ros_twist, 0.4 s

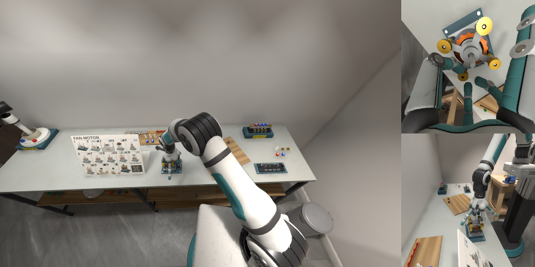R 463 433 956, 0 0 -100, 35 -94 0, 28, tips 0 -24 135, 113 -37 129, 13 17 132, -12 17 132, -112 -37 130. Base. Camera 19 200 1808, 64 7 -76, 12 -99 0

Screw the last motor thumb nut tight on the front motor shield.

twist: {linear: {x: -0.034, y: -0.015, z: 0.001}, angular: {x: 0.02, y: 0.01, z: 1.12}}
gripper: {position: 0.025}
thumb: {thumb_x: 0.000, thumb_y: 0.004, thumb_z: 0.000}
index: {index_x: 0.000, index_y: 0.000, index_z: 0.000}
middle: {middle_x: 0.000, middle_y: 0.000, middle_z: 0.000}
ring: {ring_x: 0.000, ring_y: 0.000, ring_z: 0.000}
little: {little_x: 0.000, little_y: 0.000, little_z: 0.000}
cmd_vel: {linear: {x: 0.001, y: 0.000}, angular: {z: -0.002}}
